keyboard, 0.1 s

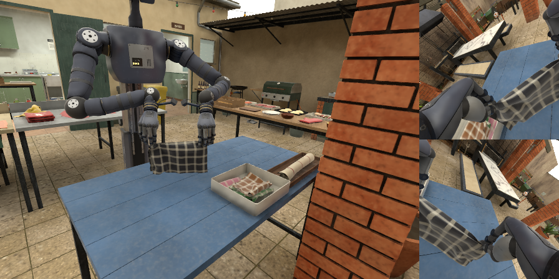R -230 316 861, 0 100 -9, 13 -9 -99, 0, tips 16 41 123, 22 48 125, 8 51 126, -13 46 122, -28 49 109. L -20 316 877, 1 99 -11, -3 11 99, 0, tips 14 -37 125, 22 -50 125, 2 -48 126, -13 -47 122, -27 -49 109. Base. Camera 529, 1 32 95, 100 -4 0

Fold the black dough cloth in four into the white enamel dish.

R> d1 r1 s9 L> s9
